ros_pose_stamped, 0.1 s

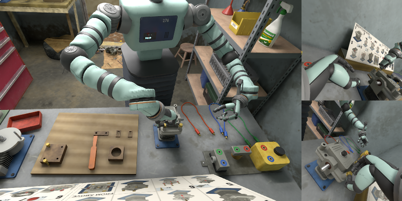R 549 -103 161, -1 0 -100, 7 100 0, 3, tips 15 28 91, 15 50 92, 6 37 62. L 543 135 156, -20 -95 -26, -98 21 0, 12, tips 13 -22 104, 13 -56 105, 5 -37 62. Base. Camera 871 -292 678, -65 24 -72, 29 96 6
right_pose: {position: {x: 0.5491, y: -0.1030, z: 0.1614}, orientation: {x: -0.033, y: -0.999, z: 0.000, w: 0.003}}
right_gripper: {position: 0.0029}
right_thumb: {thumb_x: 0.0145, thumb_y: 0.0281, thumb_z: 0.0908}
right_index: {index_x: 0.0150, index_y: 0.0504, index_z: 0.0916}
right_middle: {middle_x: 0.0056, middle_y: 0.0367, middle_z: 0.0619}
left_pose: {position: {x: 0.5425, y: 0.1355, z: 0.1559}, orientation: {x: 0.500, y: -0.616, z: 0.383, w: 0.474}}
left_gripper: {position: 0.0116}
left_thumb: {thumb_x: 0.0127, thumb_y: -0.0223, thumb_z: 0.1042}
left_index: {index_x: 0.0129, index_y: -0.0564, index_z: 0.1053}
left_middle: {middle_x: 0.0055, middle_y: -0.0366, middle_z: 0.0624}
base: {forward: 0.0000, left: 0.0000, turn_left: 0.000}

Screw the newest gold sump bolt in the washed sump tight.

right_pose: {position: {x: 0.5478, y: -0.1035, z: 0.1610}, orientation: {x: -0.215, y: -0.977, z: 0.002, w: 0.002}}
right_gripper: {position: 0.0041}
right_thumb: {thumb_x: 0.0144, thumb_y: 0.0271, thumb_z: 0.0906}
right_index: {index_x: 0.0148, index_y: 0.0482, index_z: 0.0914}
right_middle: {middle_x: 0.0056, middle_y: 0.0368, middle_z: 0.0617}
left_pose: {position: {x: 0.5416, y: 0.1354, z: 0.1565}, orientation: {x: 0.500, y: -0.616, z: 0.383, w: 0.474}}
left_gripper: {position: 0.0119}
left_thumb: {thumb_x: 0.0129, thumb_y: -0.0224, thumb_z: 0.1044}
left_index: {index_x: 0.0125, index_y: -0.0560, index_z: 0.1051}
left_middle: {middle_x: 0.0054, middle_y: -0.0366, middle_z: 0.0626}
base: {forward: 0.0001, left: 0.0001, turn_left: 0.000}
